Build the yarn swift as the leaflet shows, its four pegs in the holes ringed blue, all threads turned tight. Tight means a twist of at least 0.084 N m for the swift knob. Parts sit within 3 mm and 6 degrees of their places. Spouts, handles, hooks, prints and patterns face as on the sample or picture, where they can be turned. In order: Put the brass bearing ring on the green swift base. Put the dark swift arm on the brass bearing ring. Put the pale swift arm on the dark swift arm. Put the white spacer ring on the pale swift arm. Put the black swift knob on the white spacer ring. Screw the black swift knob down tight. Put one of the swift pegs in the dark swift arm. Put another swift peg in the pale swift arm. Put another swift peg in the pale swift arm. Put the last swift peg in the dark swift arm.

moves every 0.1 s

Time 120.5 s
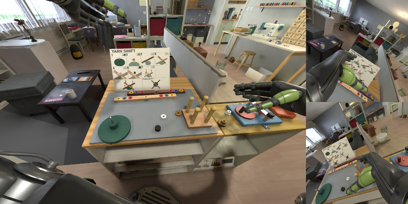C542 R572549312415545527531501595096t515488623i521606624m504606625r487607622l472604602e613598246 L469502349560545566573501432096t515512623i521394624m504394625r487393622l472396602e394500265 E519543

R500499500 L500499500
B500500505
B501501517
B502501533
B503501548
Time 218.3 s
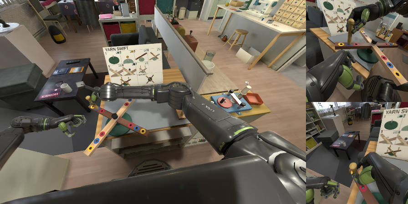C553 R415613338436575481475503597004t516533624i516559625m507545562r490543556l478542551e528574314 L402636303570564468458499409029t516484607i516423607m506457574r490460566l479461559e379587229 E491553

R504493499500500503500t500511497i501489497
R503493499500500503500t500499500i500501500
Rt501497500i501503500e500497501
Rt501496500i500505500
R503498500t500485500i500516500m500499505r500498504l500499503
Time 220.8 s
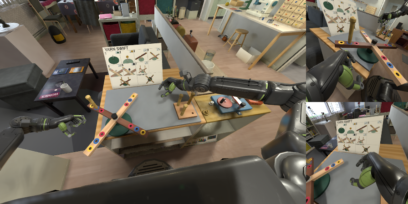C553 R517606352432572486481501598028t515517624i515576625m507544574r490541566l478539559e616557296 L401636302570564468458499409029t516484607i516423607m506457574r490460566l479461559e378587229 E491553

R551499505e522485473
R550498505e519491473
R551498506500500500500
R551499505
R551500504500500501500
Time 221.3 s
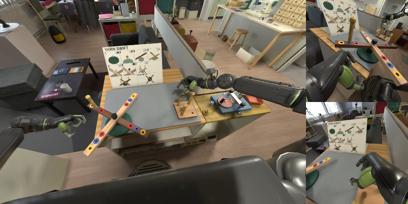C553 R545606356431572488482500598028t515517624i515576625m507544574r490541566l478539559e626553281 L401636302570564468458499409029t516484607i516423607m506457574r490460566l479461559e378587229 E491553

R550500504
R550504505501501500500
R548510505
R540519504
R531525503
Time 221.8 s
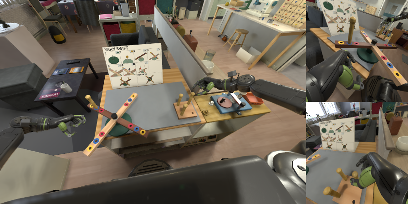C553 R569612359431571489484499599028t515517624i515576625m507544574r490541566l478539559e629555273 L401635303570564468458499409029t516484607i516423607m506457574r490460566l479461559e378587229 E491553

R517526501501501500500
R505523499
R500513499
R500503499500500500500
hold
hold
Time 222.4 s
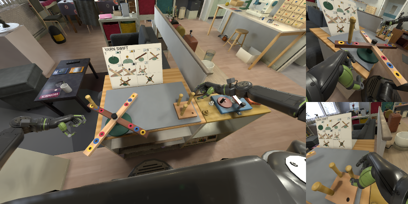C553 R572620359431571490484499599028t515517624i515576625m507544574r490541566l478539559e629558274 L401635302570564468458499409029t516484607i516423607m506457574r490460566l479461559e378587229 E491553

hold
hold
R499499499
R498498499
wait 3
R497502499t500505500i500496500
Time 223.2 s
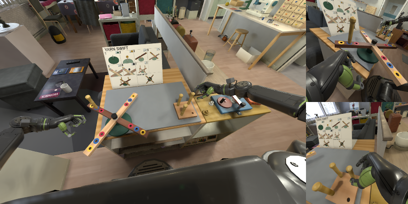C553 R572620359431571490484499599028t515517624i515576625m507544574r490541566l478539559e629558274 L401635302570564468458499409029t516484607i516423607m506457574r490460566l479461559e378587229 E491553

R494506498
R490510498
R488512499t500504500i500497500
R489510499
R493506498t500503500i500497500
